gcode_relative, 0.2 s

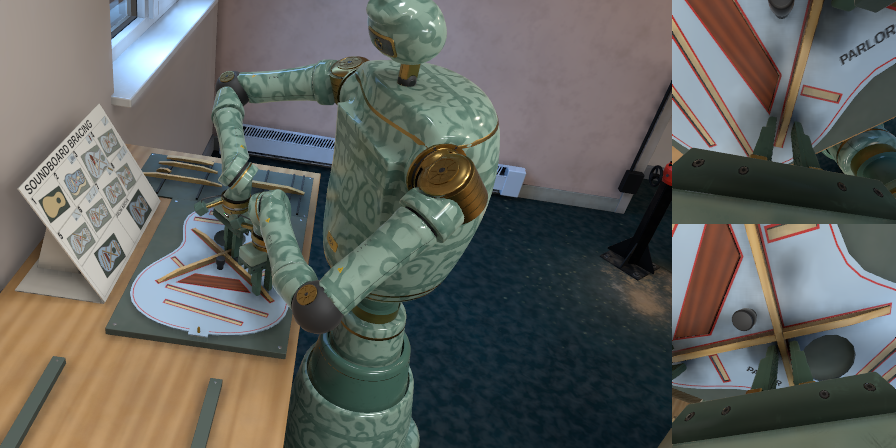R 337 -148 33, 1 0 -100, 38 -93 0, 18. L 302 2 34, 0 0 -100, -93 -37 0, 22. Base. Camera 647 1027 940, -37 -75 -55, -93 34 15

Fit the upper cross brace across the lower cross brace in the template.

T1 G91 G1 X0.0 Y0.0 Z0.0 A0.0 B0.0 C0.0 S23.0
